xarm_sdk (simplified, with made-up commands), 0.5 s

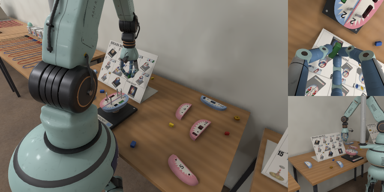R 175 395 199, 1 -1 -100, -69 73 -1, 11, tips 0 -16 147, 8 8 144, -9 8 144. Base. Camera 126 -363 598, 14 80 -58, 99 -14 4
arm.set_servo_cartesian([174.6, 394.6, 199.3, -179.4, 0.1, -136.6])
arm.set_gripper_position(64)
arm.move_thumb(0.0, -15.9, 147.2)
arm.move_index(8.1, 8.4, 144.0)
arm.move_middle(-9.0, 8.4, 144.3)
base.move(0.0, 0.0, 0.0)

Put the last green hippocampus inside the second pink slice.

arm.set_servo_cartesian([159.9, 403.8, 192.5, -180.0, -0.1, -137.2])
arm.set_gripper_position(0)
arm.move_thumb(0.0, -6.9, 143.2)
arm.move_index(5.6, 3.5, 141.7)
arm.move_middle(-6.2, 3.5, 142.4)
